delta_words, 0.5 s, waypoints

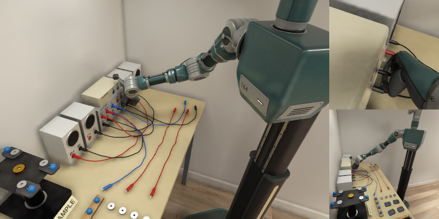R -194 749 1014, -45 89 -5, 37 24 90, 0, tips 14 36 105, 18 58 108, 7 45 63, -10 43 56, -22 42 51. Base. Camera 776, 3 60 80, 100 -4 0

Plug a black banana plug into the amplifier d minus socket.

R right 31 up 18 near 5 tipaway 0 open 10t501493501i499507499m500500504r500499502l500499502 B500500499
